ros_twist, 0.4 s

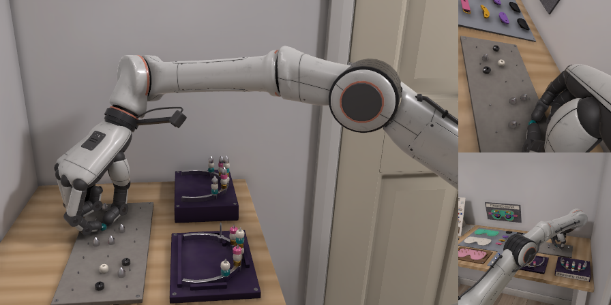R 679 -421 4, 0 0 -100, 88 48 0, 0, tips 24 52 154, 26 80 157, 9 62 99, -14 57 89, -30 56 80. Base. Camera 737 351 440, -35 -87 -36, -93 37 1

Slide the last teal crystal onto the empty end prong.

twist: {linear: {x: -0.001, y: 0.002, z: 0.001}, angular: {x: 0.00, y: 0.00, z: 0.00}}
gripper: {position: 0.000}
thumb: {thumb_x: -0.001, thumb_y: -0.006, thumb_z: 0.005}
index: {index_x: 0.000, index_y: 0.007, index_z: 0.005}
middle: {middle_x: 0.001, middle_y: 0.003, middle_z: -0.008}
ring: {ring_x: -0.001, ring_y: 0.004, ring_z: -0.008}
little: {little_x: -0.001, little_y: 0.001, little_z: -0.004}
cmd_vel: {linear: {x: 0.000, y: 0.000}, angular: {z: 0.000}}
